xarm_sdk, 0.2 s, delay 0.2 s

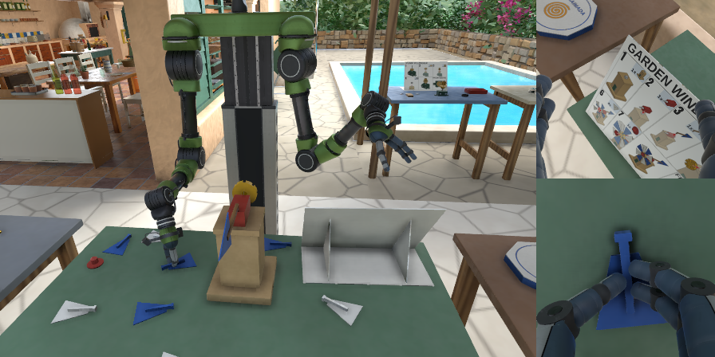R 526 -189 19, -4 -2 -100, -83 -55 4, 2, tips 0 -8 144, 12 11 146, -12 11 146. L 380 563 360, 54 50 -68, 72 -69 6, 126, tips 0 75 145, 12 -74 147, -12 -74 147. Base. Camera 1417 260 797, -89 -11 -44, -11 99 -2
right.set_servo_cartesian([526.2, -188.7, 19.1, 177.5, 0.1, -56.3])
right.set_gripper_position(14)
right.move_thumb(0.0, -8.0, 144.3)
right.move_index(11.5, 11.2, 146.3)
right.move_middle(-11.5, 11.2, 146.2)
left.set_servo_cartesian([380.1, 562.7, 360.1, 174.6, -47.1, 50.4])
left.set_gripper_position(850)
left.move_thumb(0.0, 75.2, 145.4)
left.move_index(11.5, -74.1, 146.5)
left.move_middle(-11.5, -74.1, 146.5)
base.move(0.0, 0.0, 0.0)

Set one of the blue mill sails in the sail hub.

right.set_servo_cartesian([509.9, -195.6, 71.7, 178.7, 0.4, -54.5])
right.set_gripper_position(0)
right.move_thumb(0.0, 10.5, 134.1)
right.move_index(11.5, -5.7, 138.8)
right.move_middle(-11.5, -5.6, 138.7)
left.set_servo_cartesian([380.0, 562.5, 360.1, 174.7, -47.0, 50.3])
